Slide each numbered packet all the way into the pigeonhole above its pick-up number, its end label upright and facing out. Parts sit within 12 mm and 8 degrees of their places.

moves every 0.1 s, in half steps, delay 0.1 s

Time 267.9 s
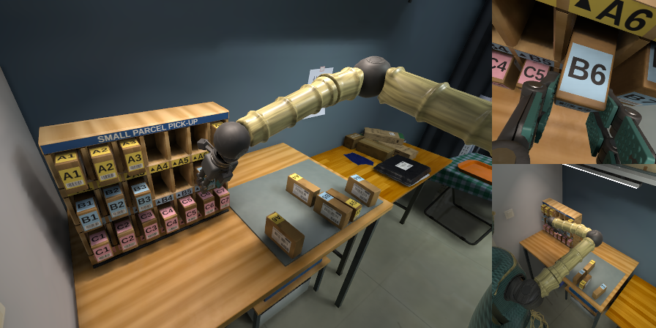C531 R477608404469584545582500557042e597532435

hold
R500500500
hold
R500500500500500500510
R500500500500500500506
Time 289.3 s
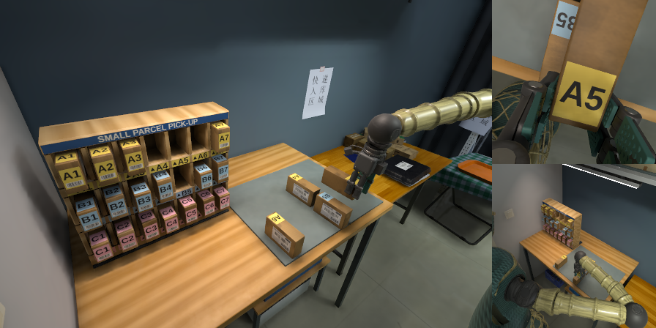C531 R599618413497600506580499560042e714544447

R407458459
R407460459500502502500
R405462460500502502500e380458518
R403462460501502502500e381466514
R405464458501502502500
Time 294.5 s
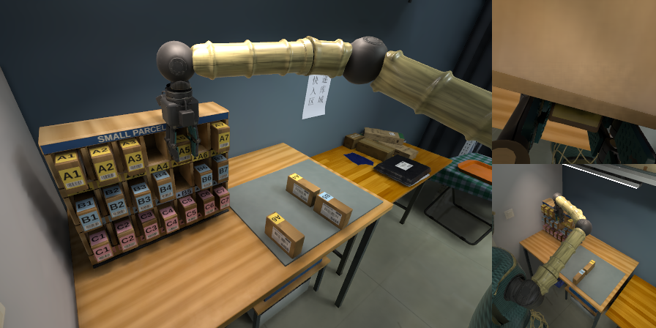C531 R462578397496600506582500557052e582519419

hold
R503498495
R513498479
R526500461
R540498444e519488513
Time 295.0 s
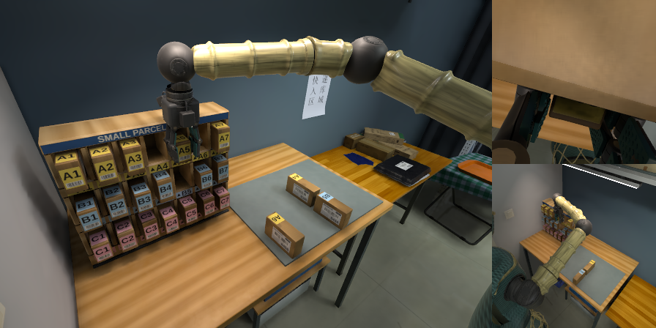C531 R464578394496600506582500557048e584518420

R548500438500496500500e523490516
R551508459500484500500e531496524
R554516488500468500511e541506535
R563526513500452500500e555514546
R570532527500444500500e569524556
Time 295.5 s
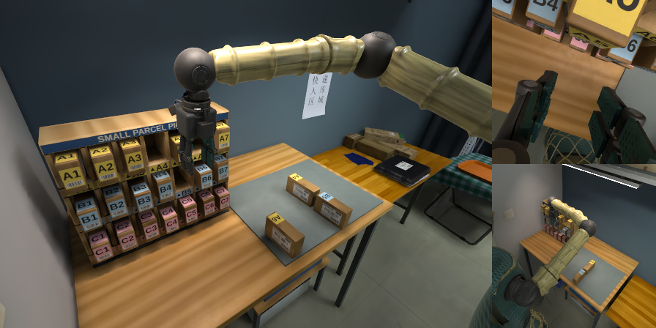C531 R477581385494600506571500570057e594518428

R572534534500440502500e573528557
R570534535500440502500e576528553
R567536537501440502500e577532549
R567534539501440502500e576534545
R566534541500440500500e576532541
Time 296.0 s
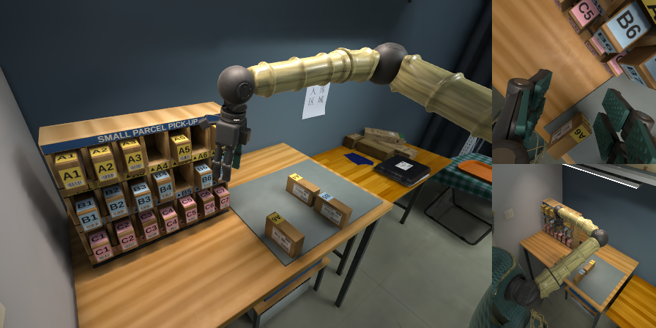C531 R496591394489599503523500597059e614526443

R566534541500442502500e575532537
R564536542500440502500e580536536
R563534544500440502500e577536531
R563534544498440501500e576534527
R563534546498440501500e573532522
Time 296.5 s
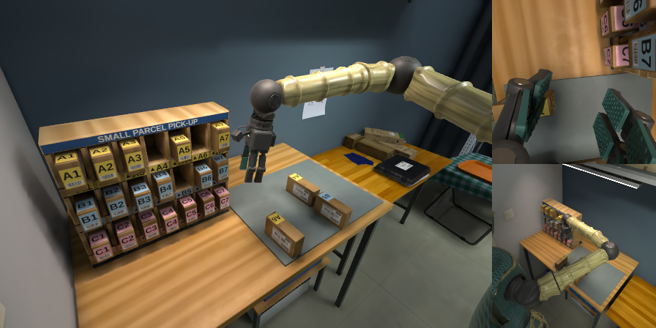C531 R514600406487599496468500595059e636535452

R560534548500440500500e570532519
R558532551500440500500e564532516
R554530556500440502500
R551530560498440501500
R547528563498440500500e544524506
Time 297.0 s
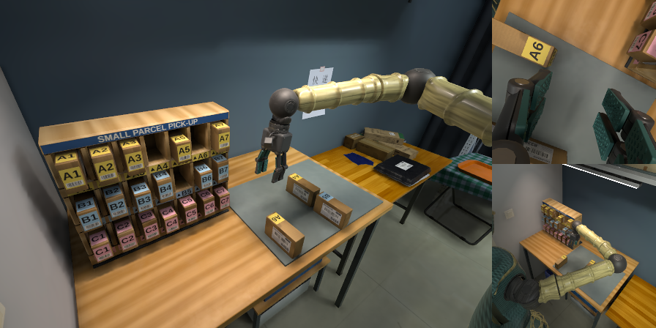C531 R529609421490599488422500562059e653542456

R543526568500440500500e538526505
R541526570500440500500e538518503
R542526572498440500500e534516502
R543524568496440499500e526518502
R543522568494440501500e522512501
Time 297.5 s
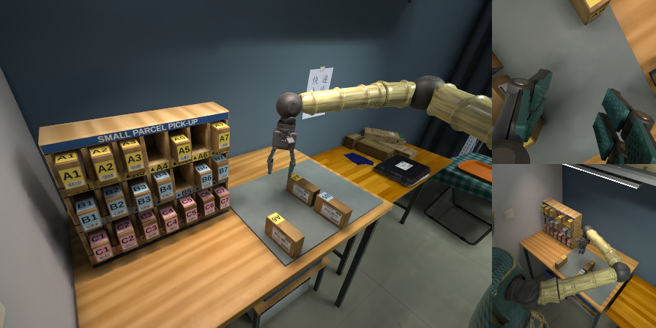C531 R542616440498598483401500511059e663548456

R544526564494440501500e518510500
R546524565494440499500e518516500
R544520566495440497500e510514500
R540522563495444497500
R531518551497456497500
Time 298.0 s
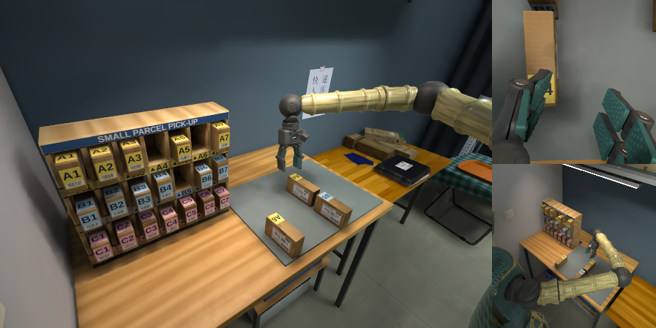C531 R555623460511597478412500452059e667551457

R521512534497468497500
R508504516499482498500
hold
R499498498502500500500
hold
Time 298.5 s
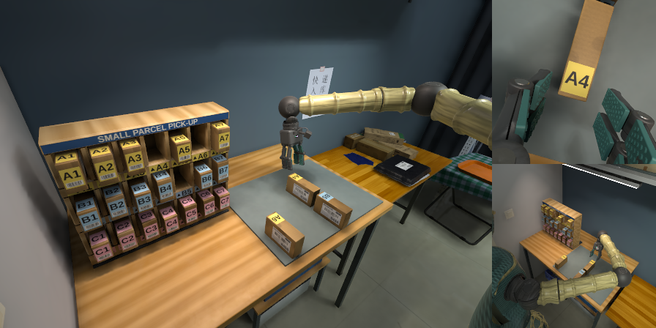C531 R558625465516596479421500439059e666551457

R500500498
R500514498
R500528498
R500540498e496518499
R500548500e498524500
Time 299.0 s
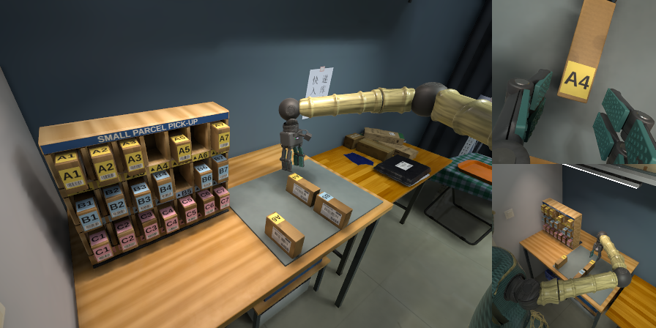C531 R558629464516597479421500439059e666553457

R500554500e492524500
R500554498e496522499
R499544498
R500536498
R500520498
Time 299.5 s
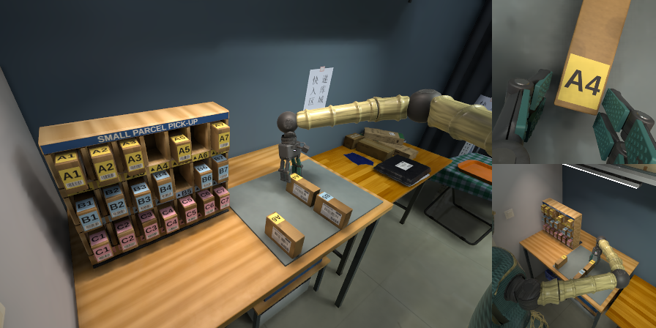C531 R558643464516597479421500439059e664559456

hold
R498498500
R500498500500500500479
hold
hold
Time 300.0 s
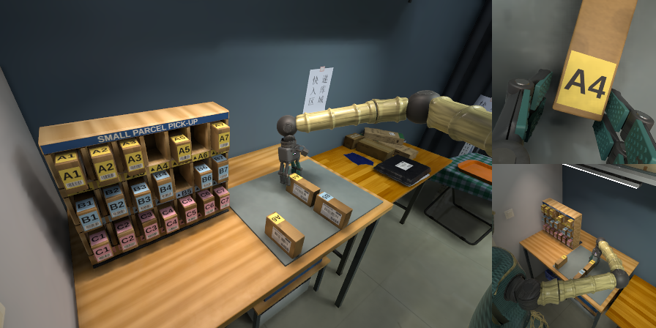C531 R558644464516597479420500439044e664559456

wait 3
R499500498500500500496
hold
hold
R500500498
hold
hold
R500478498
R500452498
R498424500e512474501
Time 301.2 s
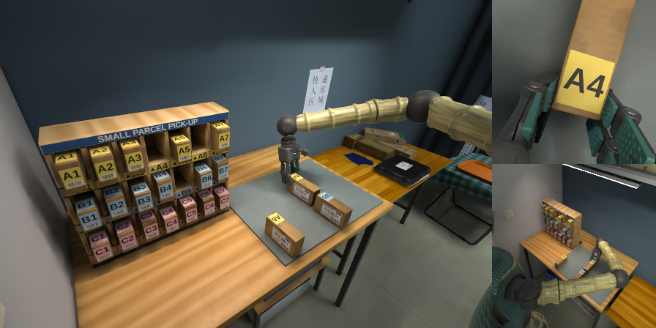C531 R558642464516597479421500439042e665557457

R499410498e510474502
R494414492500506498500e506472499
R485426484500516498500e498472500
R470442464499532498500e490484500
R454446446496546499500
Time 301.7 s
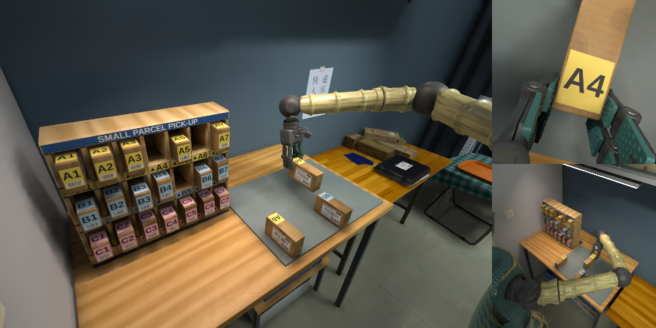C531 R556621462514597479415500447042e666550457

R444452433496554499500
R445458431498556500500
R445460429498558500500e480492499
R445462429496558499500
R443464429496558501500
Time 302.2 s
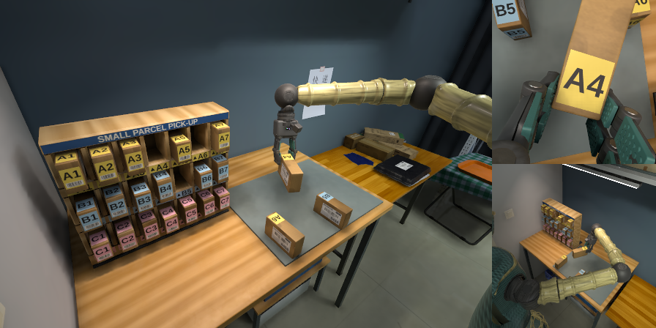C531 R541609444502596473400500495042e660546456

R441464428498558501500
R444466427498556501500e476482496
R444464427498556501500e474482496
R446466427498558501500e472480495
R446466425498558501500e466472494
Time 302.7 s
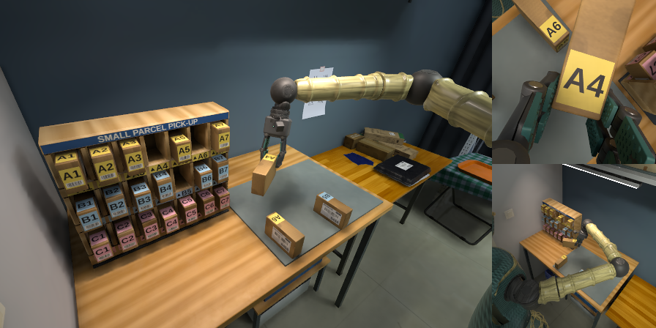C531 R526600425486596475412500547042e653540455

R449470424498558501500e461474493
R449470422500558502500e455468489
R451472420500556500500e450462486
R454472417498556500500e443458482
R454472417498558500500e439458479
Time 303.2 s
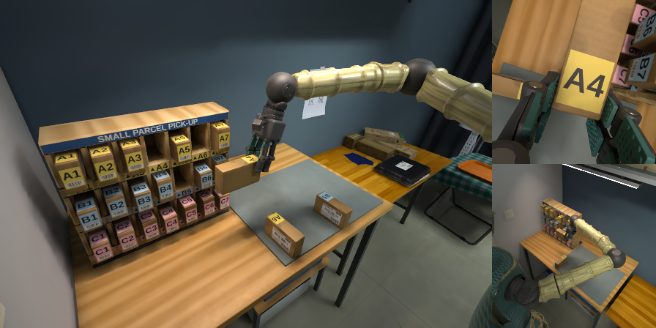C531 R511591402474596486454500589042e639530452

R454474417500558500500e428456472
R452476418500558500500e420450464
R451474420500558500500e417450459
R449474424500558500500e413452452
R448474428500558500500e414454448
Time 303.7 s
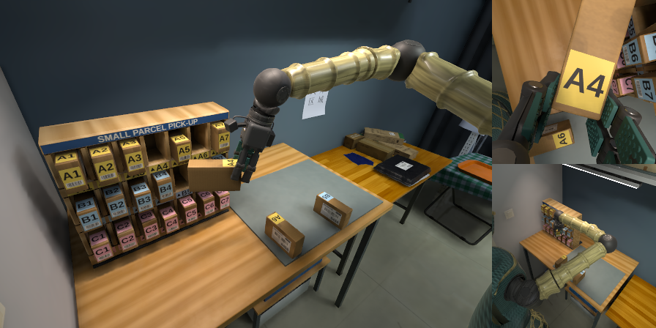C531 R500585383471596500502500600042e617517441

R445474431500558502500e412454440
R444472433500558500500e413456436
R443472437500556500500e414460430
R440470440500556500500e417464426
R439472444500556500500e420470423
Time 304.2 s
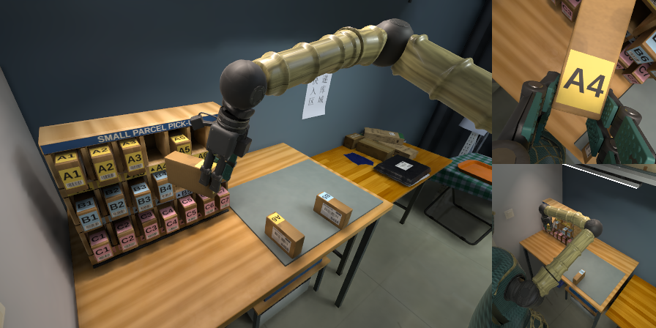C531 R484578365477596515553500585042e593506423

R442472451500554500500e428474425
R455478464500542500500e446484442
R466482477500530502500
R484490490500514502500
R497496497
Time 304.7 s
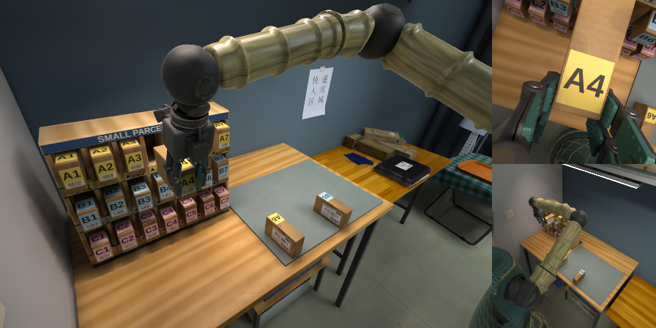C531 R472572355485596522582500558042e580502409

hold
hold
R488500516
R476500533502502500500
R467500543e495514503
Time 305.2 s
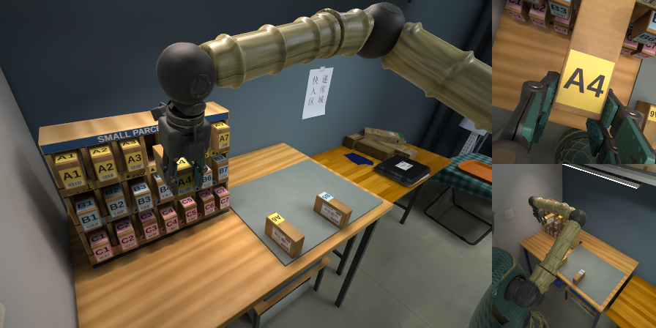C531 R469573358485596522582500557042e580502409

R465500549e495518505
R465500551e495518505
R465498551
R463498553
R462498555
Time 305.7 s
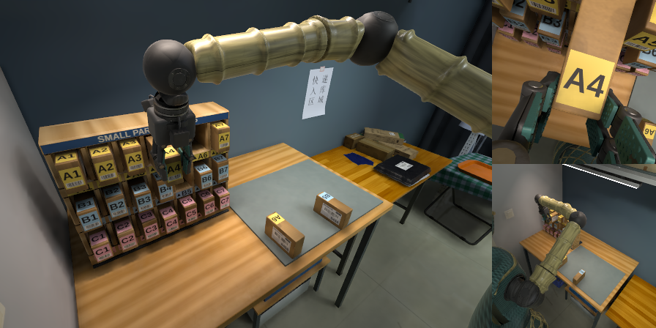C531 R461573370485596522582500557042e577507409

R463500553e490520500
R465502551
R469506544
R475502535
R485502519
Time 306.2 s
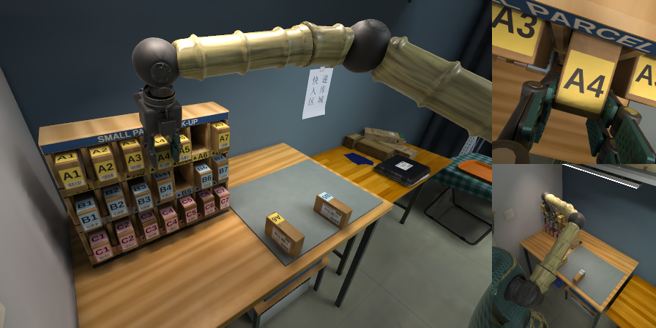C531 R451573384485596522582500557042e574511408

hold
hold
hold
R500502500500500500510
R500502500500500500506
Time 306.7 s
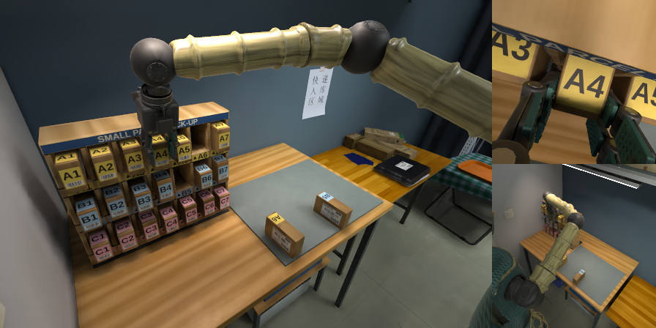C531 R450573386484596522582500557042e574511408

hold
hold
R509498488e505502505
R522498470e510496509
R534500453e513486507
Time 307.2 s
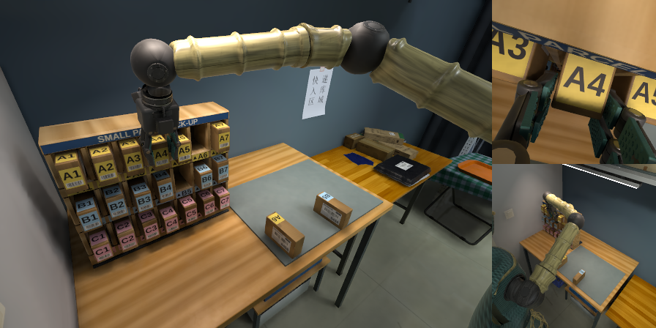C531 R451574384484596522582500557048e575511409

R542498438e515480506
R547504443500490500500e521486515
R545514466498474500500e532498530
R548526489498458500500e541510545
R550534504498446500500e550522557
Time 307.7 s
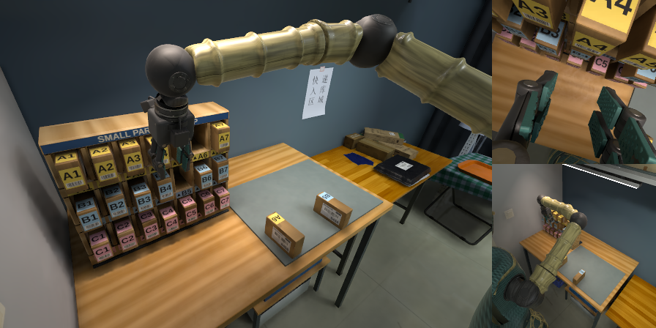C531 R463576372481596520574500567048e582509415

R551536510500440498511e553528560
R549538512500440498500e554534558
R548540514498442500500e554538556
R548542514498440500500e555542554
R548538516498440500500e554542550
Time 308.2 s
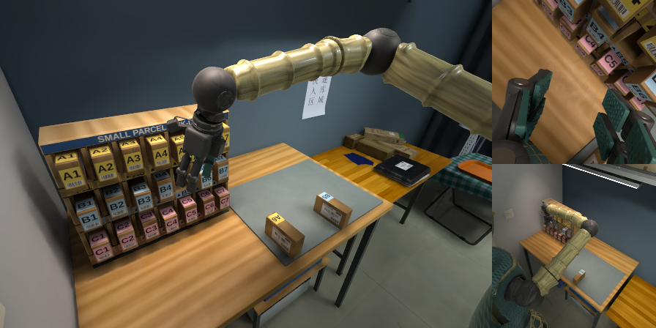C531 R476586375473596508528500596059e597517431

R548538516498440500500e551544545
R547538518500440500500e550544541
R547540518500440500500e550546539
R547538520500442500500e545546534
R545538517500442498500e542540529
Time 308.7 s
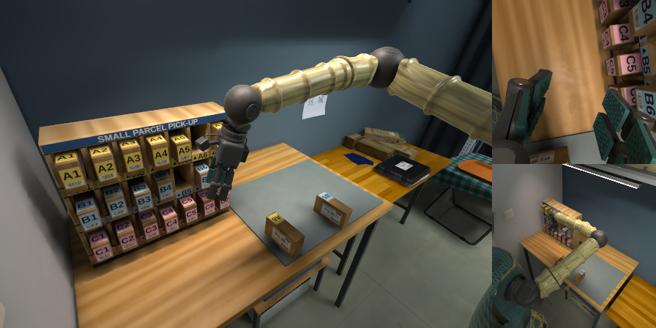C531 R489597380473596492472500596059e611529442

R545538517499440498500e541542526
R545538517499438498500e539542524
R547538520500440500500e538540522
R547536520502442500500e529534515
R544534521502440499500e524530512
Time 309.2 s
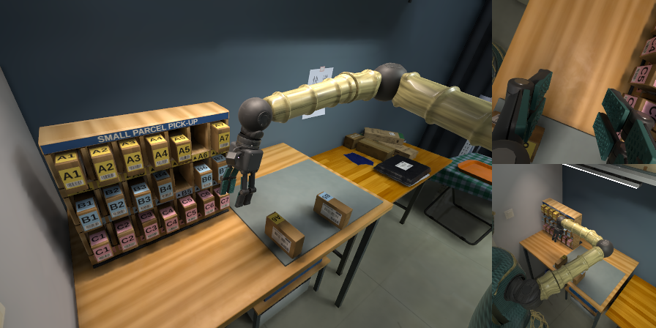C531 R503608385483596479422500562059e621540448

R544532521502440499500e520526509
R542530522502440499500e520524509
R541526524502440499500e518524509
R541524524502440499500e515516506
R542526522500440498500e517518506
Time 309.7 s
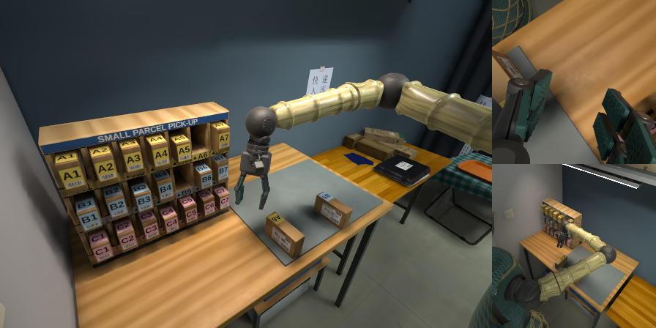C531 R514616392497597475401499510059e627546450

R542526522500440498500e517520506
R539522526500442500500e517514506
R541526524500440500500e516512504
R539522524498442500500e513508505
R534518521499450498500e510510502
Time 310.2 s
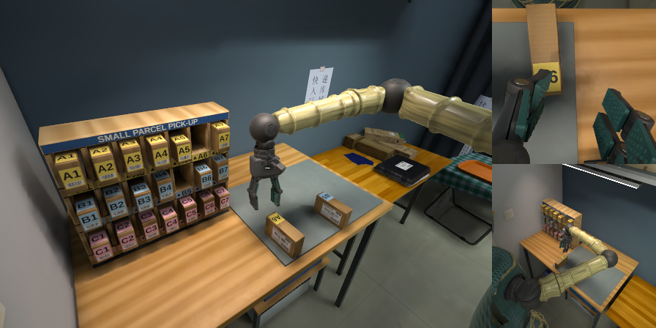C531 R525623398509597477408500461059e632551452

R525508516500462500500e506500501
R518512509500476498500e502506500
R505498503500490500500e500498500
R500502498e500502500
Re500500500
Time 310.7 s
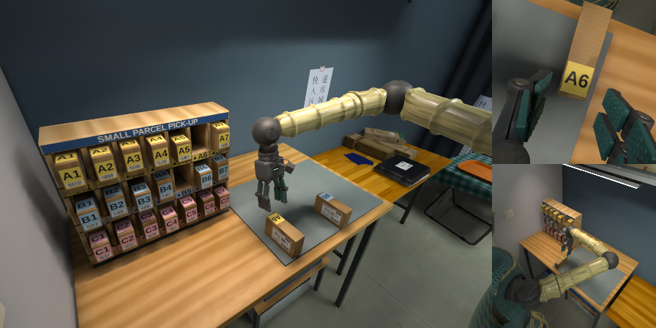C531 R529625401515597479421500439059e633551452

hold
R500506500
R500520500
R500536500
R500548498
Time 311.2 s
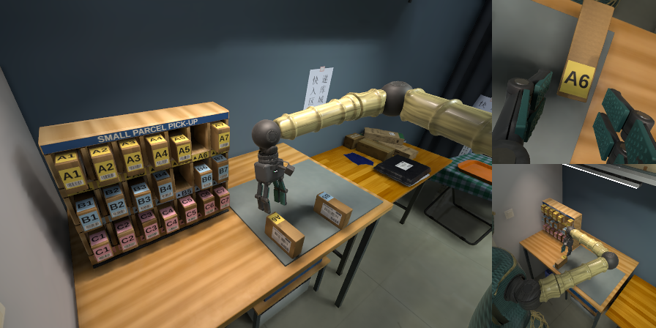C531 R529630401516597479420500440059e633552452

R500552498
R500554500e497532497
R500550500e496534499
R500544500e498522500
R500530498e500516500
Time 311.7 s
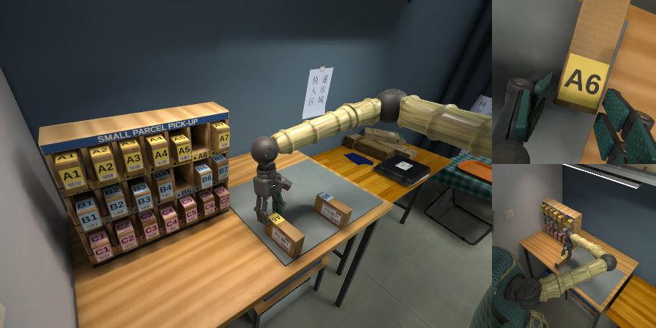C531 R529643401516597479420500440059e631560452

R500508500e500502500
Re500500500
R500500498
R498498500500500500479
hold
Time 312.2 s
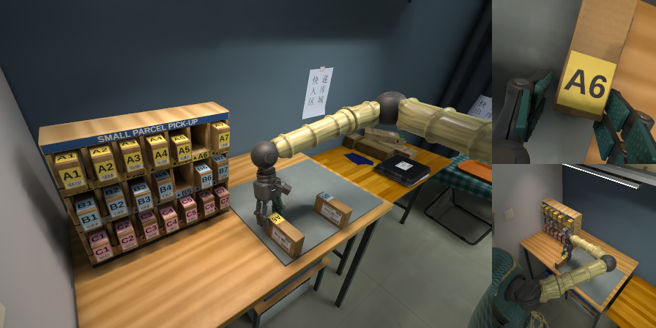C531 R529644401515597479420500440058e631560452

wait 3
R500500498500500500496
hold
hold
R500476500
R499452498500506500500
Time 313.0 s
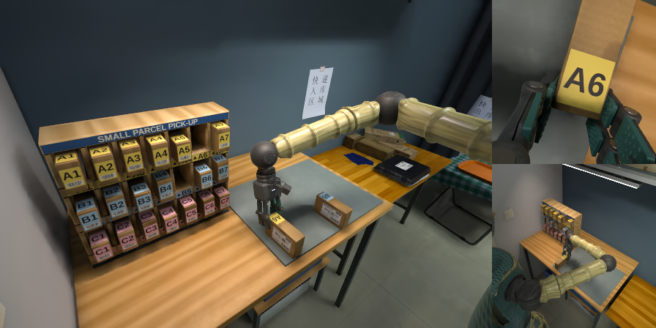C531 R529643401515597479420500439042e631559452

R490434491500526500500e507470504
R481428485500544498500e507476504
R476430482499554498500
R474436481500558500500
R475442477500558500500e508476502
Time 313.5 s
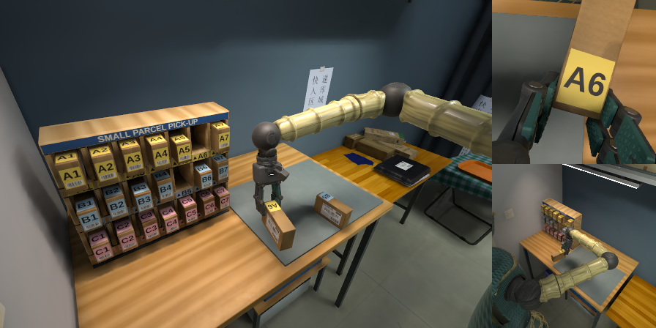C531 R525625398507597475403500475042e633551452

R474442479500558500500
R474444479498558500500
R474446479498558500500e502470499
R474446479500558500500e500472498
R474448479500558500500
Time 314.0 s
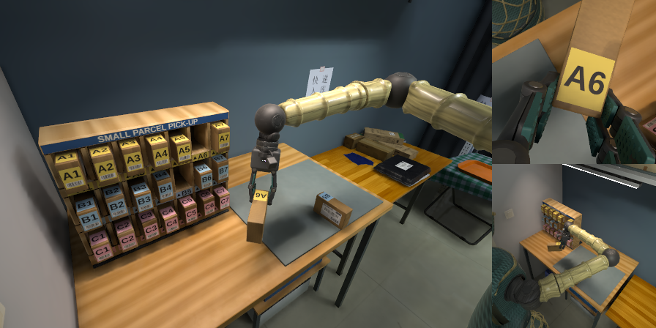C531 R518610392493597475405500530042e633543452

R474448479500558500500
R476450480500558500500e490462491
R474448479500558500500e490464491
R476450480500558500500e484460488
R476452480500558500500e484456488
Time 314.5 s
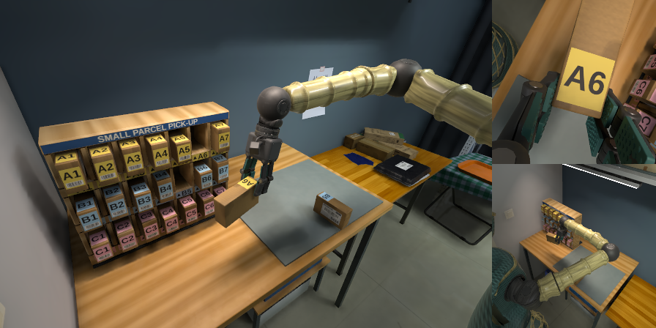C531 R510595386480597484438500579042e630532449

R476456480500558500500e479456485
R478458480500558500500e478454482
R480460481500558500500e474456479
R479462483500558498500e471454476
R480464481500558498500e467454474
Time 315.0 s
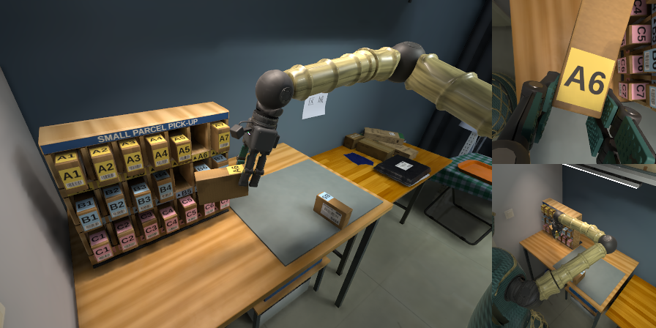C531 R505585381476597497489500599042e623519444

R482468481500558500500e469458474
R485472484500558500500e471460475
R487472485500558502500e470460472
R487474485500558502500e470460470
R487476485501558502500e469460468
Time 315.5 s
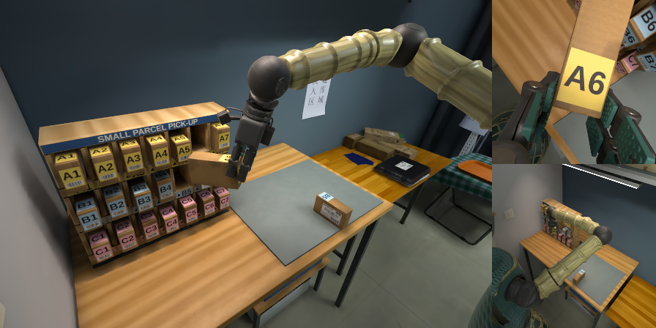C531 R501578377478597510542501591042e615508437

R487478487501558502500e469464468
R488478489501556502500e469464466
R490480489501554502500e471466466
R492482492501544502500e476476473
R495488495502532500500
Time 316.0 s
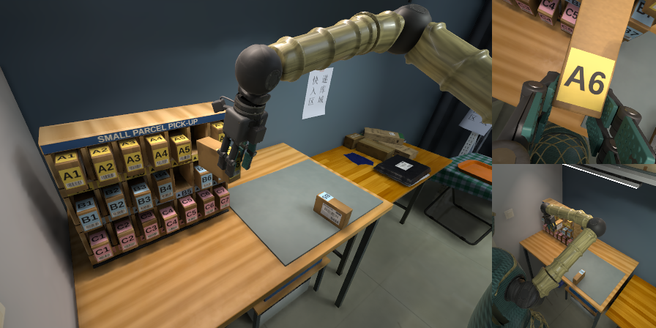C531 R498573375484597520579501561042e607499428

R499494498502516500500
hold
hold
R488500516503500503500
R474500531507500506500
